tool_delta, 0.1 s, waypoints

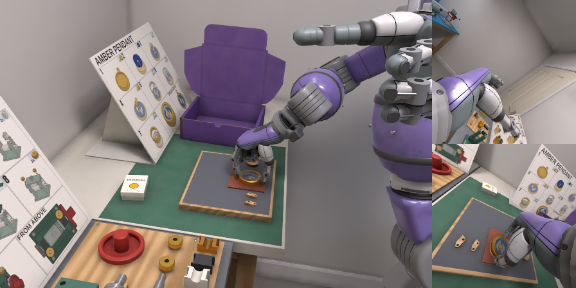R 104 502 780, -1 100 -1, -91 0 42, 30, tips 15 15 125, 16 76 125, 6 45 62, -10 43 56. L 107 81 309, -94 2 -35, -35 3 94, 96, tips 15 12 123, 21 -106 124, 4 -106 125, -13 -107 122. Base. Camera 540, 2 48 88, 100 -5 0

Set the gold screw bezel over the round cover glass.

R500500500500500529486t502513498i501489498r500499501 L500500501 B500500500
